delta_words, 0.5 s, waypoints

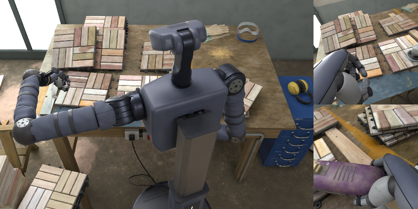R 69 1308 1083, -43 75 50, 82 9 57, 38, tips 14 12 127, 20 72 125, 3 58 126, -12 58 122, -28 60 109. L -417 1056 1041, 47 88 1, 2 0 -100, 0, tips 18 -37 106, 19 -56 108, 6 -44 74, -10 -40 66, -21 -39 60. Base. Camera 1380, 0 75 66, 100 -1 0

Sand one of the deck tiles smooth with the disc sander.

R right 79 up 3 near 24 tipaway 1 cw 6 close 15t503523498i501481495m501490496l500500500 L right 0t500500500i500500500m500500500r500501500l500500500 B500500500
